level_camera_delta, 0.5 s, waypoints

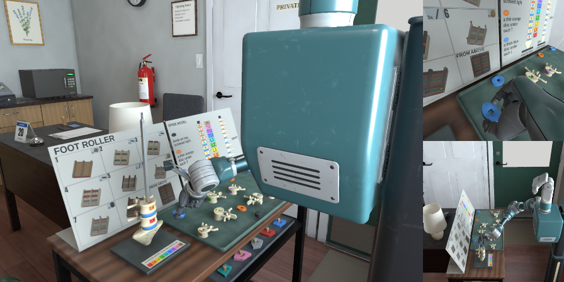R -107 479 879, -43 90 5, 13 0 99, 17, tips 15 25 124, 15 70 125, 7 44 68, -10 40 61, -21 40 55. Base. Camera 522, 0 27 96, 100 1 0

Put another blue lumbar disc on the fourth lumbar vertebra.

R483372473500449500485t501507499i501493499m500500498r500502498l500501499 B500500500
